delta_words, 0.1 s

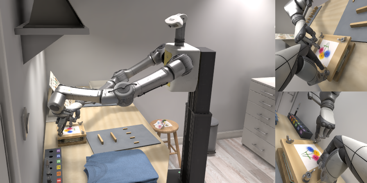R -391 701 1517, -12 93 -34, -53 -36 -77, 0, tips 22 48 87, 18 53 135, 7 47 80, -11 43 71. L -419 684 1395, -23 97 -4, -11 -6 -99, 4, tips 16 -36 134, 17 -64 135, 7 -49 68, -11 -47 61. Base. Camera 772, 1 30 95, 100 -2 0

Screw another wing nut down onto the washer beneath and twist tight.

R left 2 down 20 tipaway 1 tipright 1t500500500i497514503m500500500r501500500 L left 1 up 10 near 1 ccw 1 open 2t500502500i500499500m500499501r500501502 B500500500
